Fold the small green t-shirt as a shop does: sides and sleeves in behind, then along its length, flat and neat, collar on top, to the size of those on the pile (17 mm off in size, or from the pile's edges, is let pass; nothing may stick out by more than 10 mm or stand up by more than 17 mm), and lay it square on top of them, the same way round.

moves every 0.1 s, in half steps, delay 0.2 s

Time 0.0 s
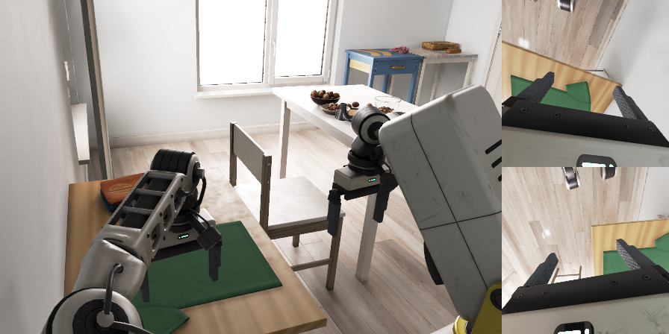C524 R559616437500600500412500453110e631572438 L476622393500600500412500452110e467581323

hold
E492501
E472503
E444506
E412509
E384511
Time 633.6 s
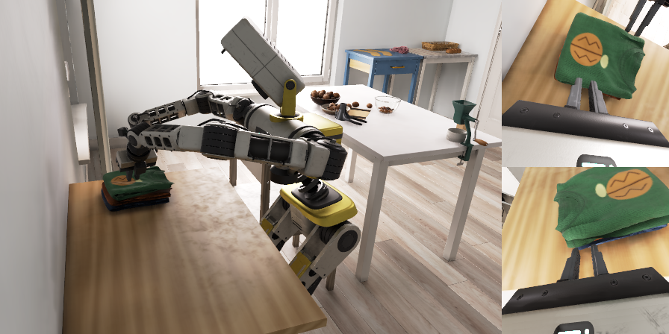C524 R411668610532562428409500459022e460616669 L411651558470584545584500555015e485592492

R502500494
R502500496
hold
hold
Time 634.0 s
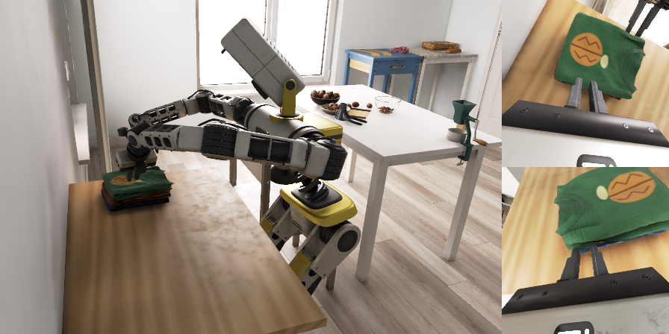C524 R411668608532562428409500459022e460616669 L411651558470584545584500555015e485592492

hold
R498500504
R496500508
R492500512
R491498516
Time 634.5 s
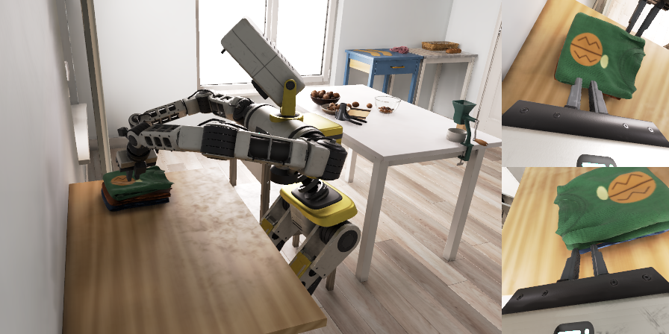C524 R411668609532562428409500459022e460616669 L411651558470584545584500555015e485592492

R491490516
R490482512
R490476506
R492472502504502502497
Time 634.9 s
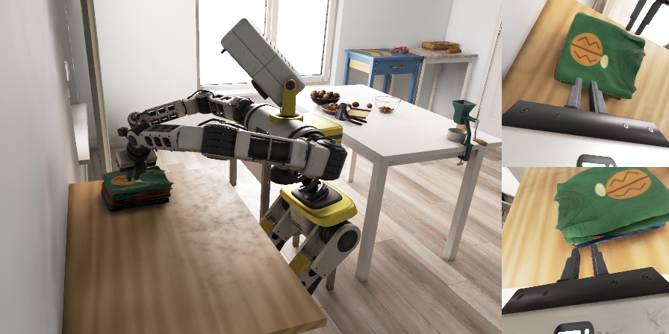C524 R409667612532562428409500459022e460616669 L411651558470584545584500555015e485592492

R492468494512508506500
R492464486520512507496
R491462480524514507500
R491464476524514509500
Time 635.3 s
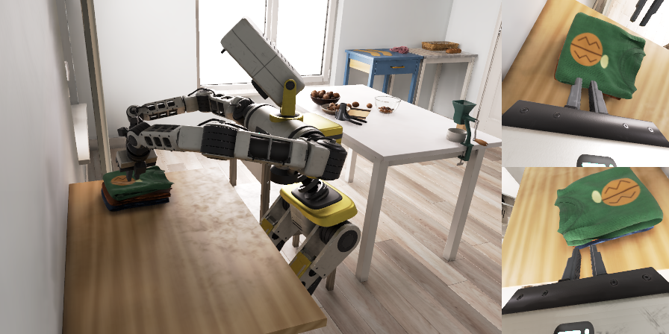C524 R408660612528567431407500463015e461613670 L411651558470584545584500555015e485592492

R489466476520512507500
R487468478514508506500
R489474482510506504500
R492480484508504502500
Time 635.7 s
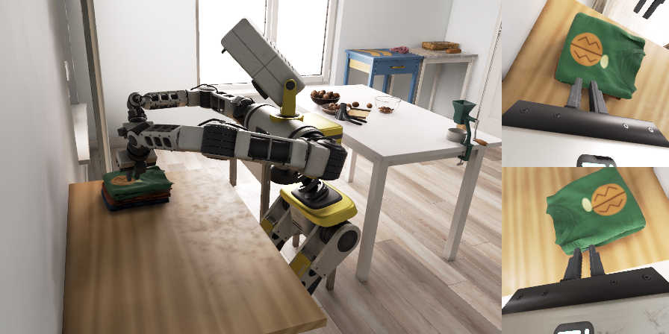C524 R405652607517579441404500472015e461613669 L411651558470584545584500555015e485592492

R494488490
hold
hold
hold
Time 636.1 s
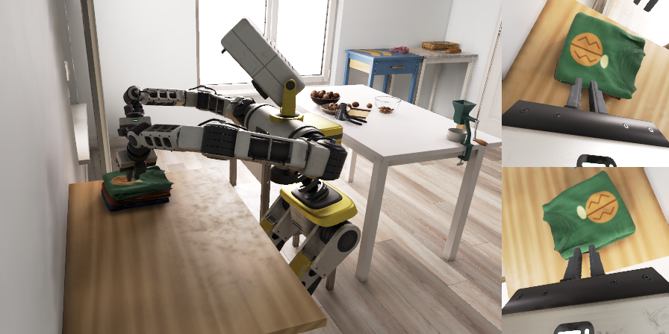C524 R404649604515582445403500474015e458614668 L411651558470584545584500555015e485592492

R490506502498498500503
R478510505496496498507
R472512503492496498500
R470514503492494498506
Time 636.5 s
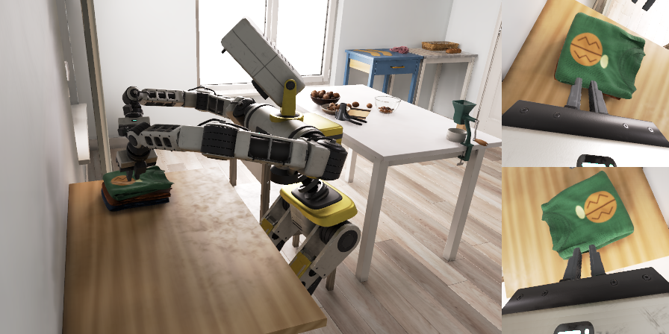C524 R401650605516581444404500473022e457616666 L411651558470584545584500555015e485592492

R470518503492494496500e475520475
R468522501490494496506e471518471
R468524499490492496500
R472528495490492496500
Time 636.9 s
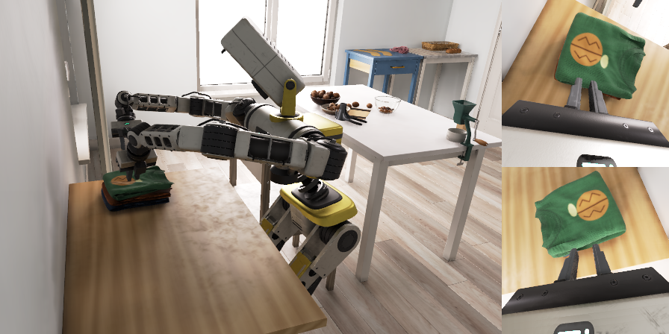C524 R394653605521576439405500468034e451620661 L411651558470584545584500555015e485592492

R474530493488492496500
R476532493486492496500
R480534491486492494500
R484534489486492494503
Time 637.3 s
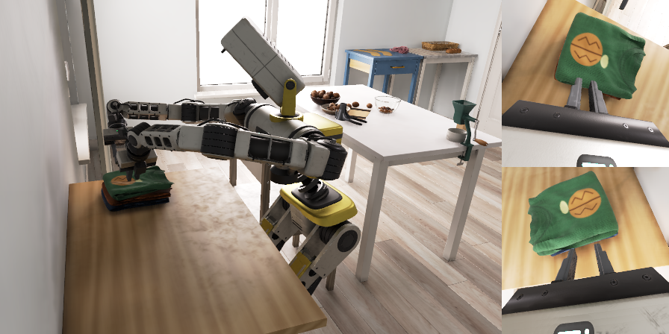C524 R389660604527569433407500462034e445626652 L411651558470584545584500555015e485592492

R492530488488494496500
R500524488492496496500
R506516488
R508512486
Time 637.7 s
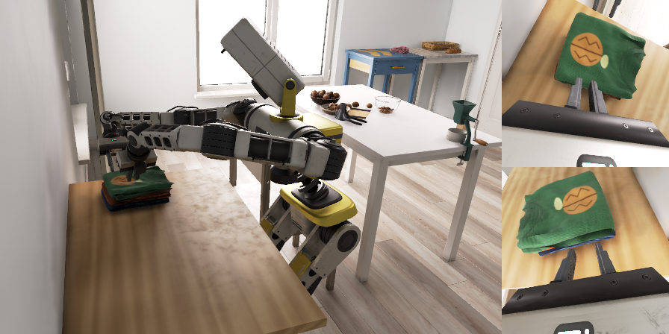C524 R387666601533562429409500458037e440629644 L411651558470584545584500555015e485592492

R508506488
R506502490
R506500490
R506500490
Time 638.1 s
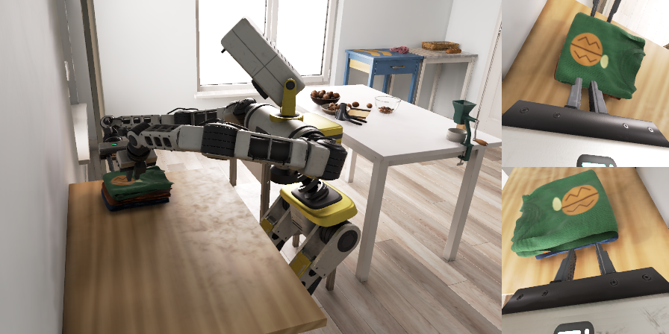C524 R388668599534561429409500457037e441630645 L411651558470584545584500555015e485592492

R504500494
R502498496
R502498496
R502500496
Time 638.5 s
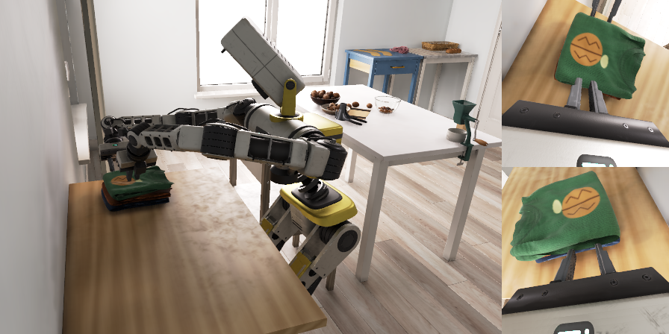C524 R389668597533562429409500458037e442631646 L411651558470584546584500555015e485592492

R502502498500500500497
R500500500
R498500504
R494500508
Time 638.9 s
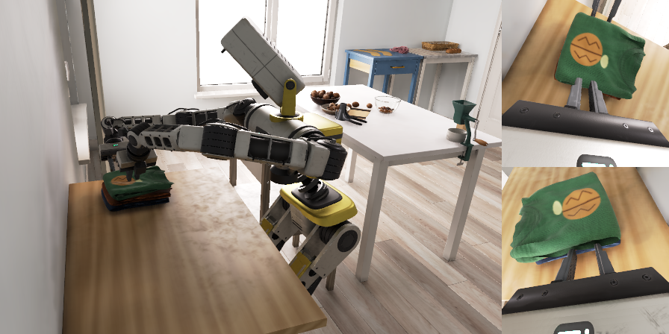C524 R389668596533562429409500458034e442631646 L411651558470584545584500555015e485592492

R492500514
R491498516
R493488518500500500503
R497476518
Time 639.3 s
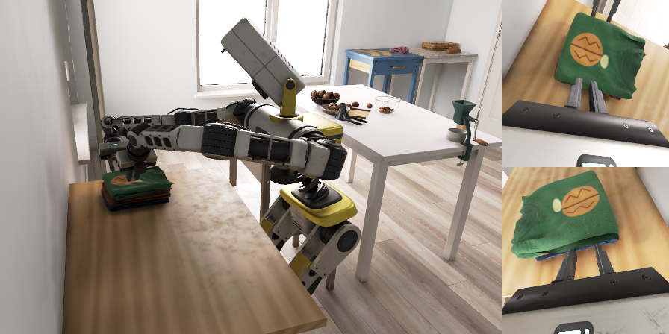C524 R388668599533561428409500458034e441630645 L411651558470584545584500555015e485592492

R502464514506504502500
R510458512512508506500
R526454511518512507500
R538450513520516507500
